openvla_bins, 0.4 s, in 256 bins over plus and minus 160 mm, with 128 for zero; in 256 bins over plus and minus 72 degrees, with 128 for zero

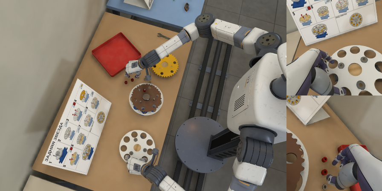R -65 -115 1386, -4 35 94, -100 -2 -3, 15, tips 15 25 124, 15 68 125, 6 43 73, -10 41 65, -21 39 59. L -40 331 1227, 1 1 100, 99 14 -1, 48, tips 15 -3 125, 15 -90 126, 6 -43 74, -10 -40 66, -22 -39 60. Base. Camera 1321, 4 -35 -94

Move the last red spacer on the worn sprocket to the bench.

143 123 63 128 128 128 41 128 128 128 128 128 128 128 128 129 128 128 128 128 128 128 128 128 128 128 128 128 129 128 128 128 128 128 128 128 128 128 128 128 128 128 128 128 128 128 128
